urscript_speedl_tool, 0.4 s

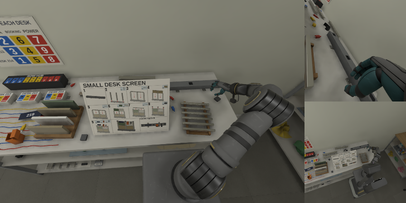R 387 617 530, -19 95 23, -53 -30 80, 24, tips 13 20 104, 18 55 105, 3 57 105. Base. Camera 693, 0 81 59, 100 0 0

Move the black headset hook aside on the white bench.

speedl(in_tool([0.030, 0.042, 0.004, 0.01, 0.05, 0.02]), a=5)
rq_move(184)
set_thumb([0.000, 0.000, -0.001])
set_index([0.000, -0.001, -0.001])
set_middle([0.000, -0.001, 0.001])
set_base([0.000, 0.000, 0.000])
